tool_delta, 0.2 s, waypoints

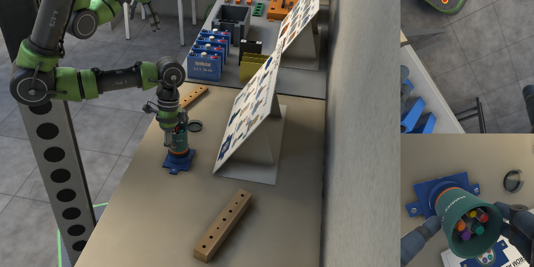R -72 845 1025, 14 91 38, 30 -41 86, 57, tips 0 -38 145, 12 36 146, -12 37 146. L -229 760 1628, 0 100 0, -73 0 69, 126, tips 0 75 145, 12 -74 147, -12 -74 147. Base. Camera 1802, 0 64 77, 100 0 0

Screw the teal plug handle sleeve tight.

R502500500500472567485t500514498i500491498m500489498 L500500500 B500500500
